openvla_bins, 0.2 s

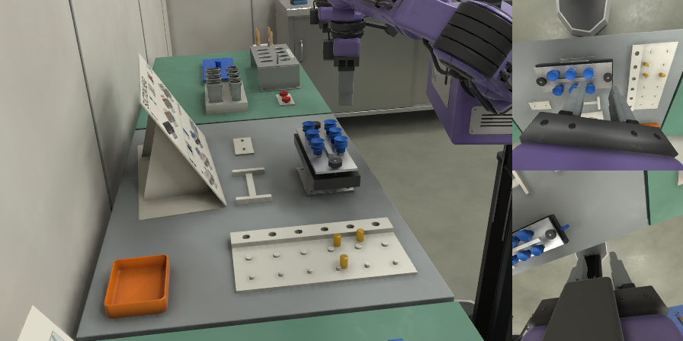R 187 -304 1382, 6 89 45, 8 -45 89, 44. L 185 -155 1098, 6 89 45, -16 45 -88, 44. Base. Camera 595, -5 -89 -44

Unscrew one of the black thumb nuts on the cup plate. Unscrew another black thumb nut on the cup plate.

116 152 102 128 124 127 118 119 146 121 129 132 129 120 128 128 128
